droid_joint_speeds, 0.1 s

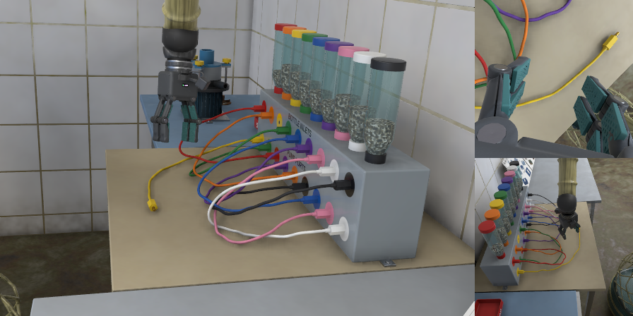R joints 114 11 32 110 -74 -47 144, 625 -87 121, -8 -22 -97, -92 -36 15, 70. Torso joints 806. Base. Camera 327 -1335 503, 32 89 -32, 94 -32 5

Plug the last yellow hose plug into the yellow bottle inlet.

[0.12, 0.20, -0.34, 0.41, -0.50, 0.51, 0.92, 0.38, -0.009, 0.000, 0.000, 0.00]
